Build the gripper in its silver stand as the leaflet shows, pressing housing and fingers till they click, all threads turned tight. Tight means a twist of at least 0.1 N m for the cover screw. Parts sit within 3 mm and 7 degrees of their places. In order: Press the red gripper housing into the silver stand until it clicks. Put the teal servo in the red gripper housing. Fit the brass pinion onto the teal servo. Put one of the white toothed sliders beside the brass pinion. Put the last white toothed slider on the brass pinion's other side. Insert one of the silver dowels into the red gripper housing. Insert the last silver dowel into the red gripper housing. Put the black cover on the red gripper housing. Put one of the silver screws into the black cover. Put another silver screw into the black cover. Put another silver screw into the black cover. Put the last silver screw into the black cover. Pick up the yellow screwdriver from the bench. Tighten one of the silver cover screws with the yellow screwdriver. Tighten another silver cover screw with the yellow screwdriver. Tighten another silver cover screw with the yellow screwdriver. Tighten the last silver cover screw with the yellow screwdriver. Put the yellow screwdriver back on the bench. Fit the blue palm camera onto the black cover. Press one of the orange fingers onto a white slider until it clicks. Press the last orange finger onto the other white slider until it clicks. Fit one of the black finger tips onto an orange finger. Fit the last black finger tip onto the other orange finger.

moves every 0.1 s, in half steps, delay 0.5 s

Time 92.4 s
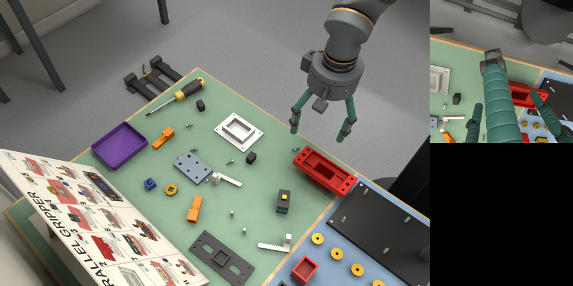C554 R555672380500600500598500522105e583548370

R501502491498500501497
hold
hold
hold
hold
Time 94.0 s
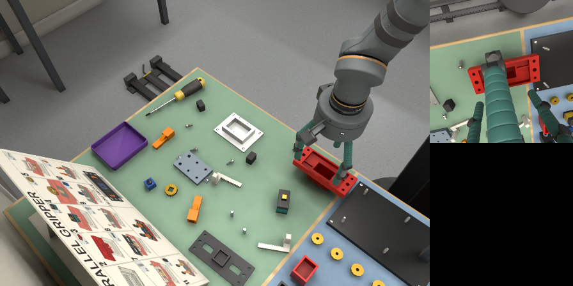C554 R556678361500600500598500482101e581552355

hold
R500500500500500500477
R500500500
hold
hold
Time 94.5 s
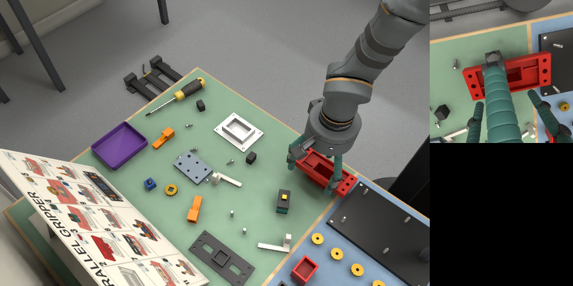C554 R553687360501600501598499482101e574559355

hold
hold
hold
R500500500500500500495
hold
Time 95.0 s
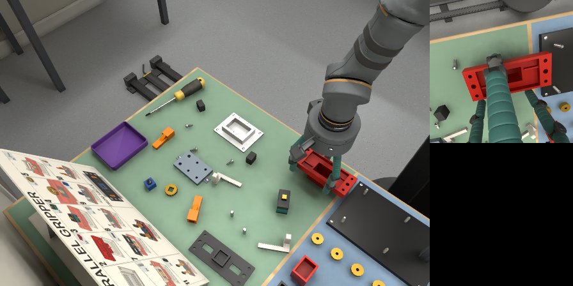C554 R553687360501600501598499482087e574559355

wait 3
R500488500500500500490
R497476503
R476466519
R449466539
R426474555498502501500
R415484566
R412490568497502503500
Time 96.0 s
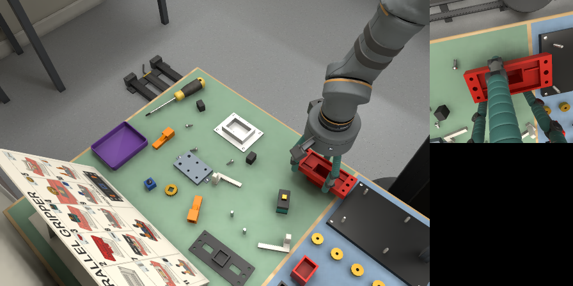C554 R553686360501600501598499482081e575558355

R412492568
R412492568
R412490568497502503500
R413492567
R416494564
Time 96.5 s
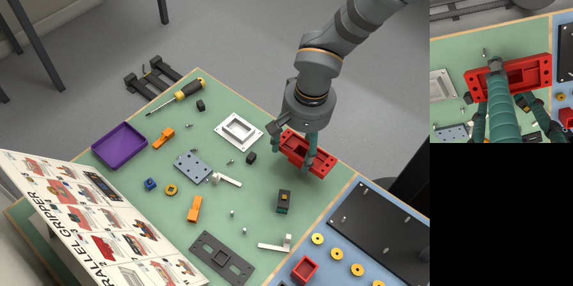C554 R539679371501600501598499481081e572558362

R430500551500500504500
R450504536
R474508520
R490510507
R498508501
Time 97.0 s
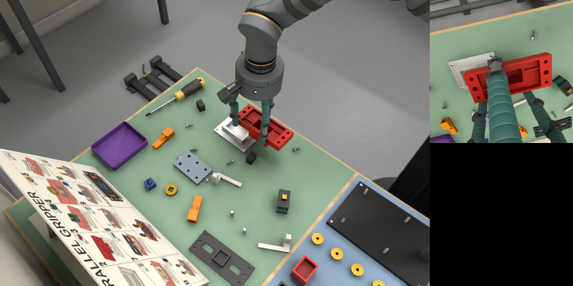C554 R515677388501600498598499479081e560568376

hold
hold
hold
R491504499
R484508498498502501500
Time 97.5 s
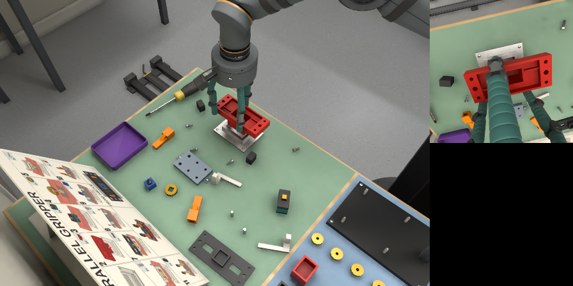C554 R504678397499600498598500479081e554577383

R488510498
R496508500499500503500
R500506500
R500504500
R500506500
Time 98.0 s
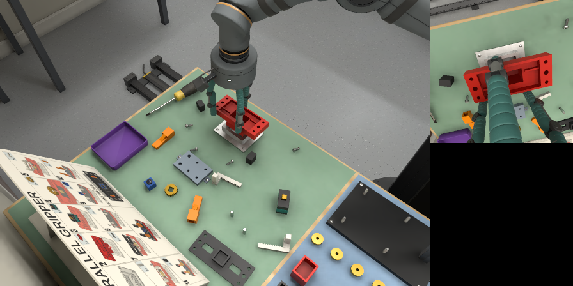C554 R503679397499600498598501479081e554578383

hold
hold
R500502500
R500496500
hold
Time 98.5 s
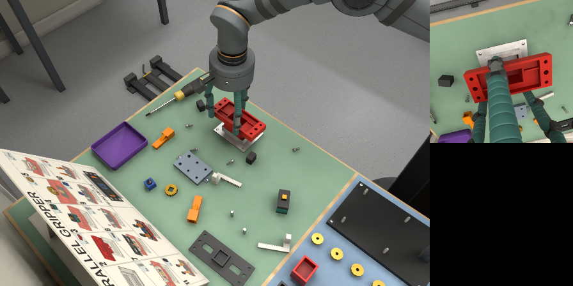C554 R502681397498600497598502479081e553580384

R498496501
R498500501
R499504498
R501508497
R500508500
R500508500
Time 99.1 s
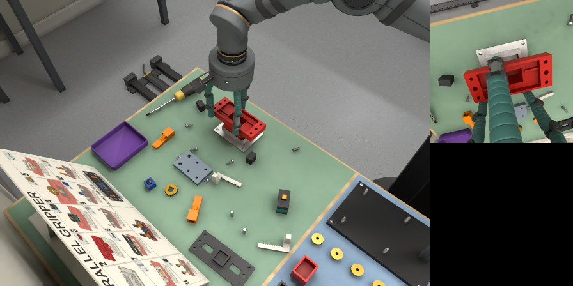C554 R502681397498600497598501479081e553580384

hold
hold
R500502500
R500496500
hold
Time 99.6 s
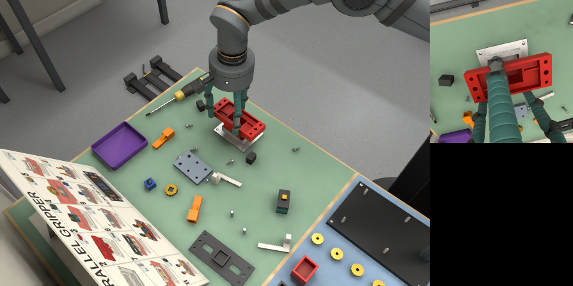C554 R502681397498600497598502479081e553580384

hold
R500500500
R500504500500498500500
hold
R502504499
R502504499500502500500
R501506502500504500500
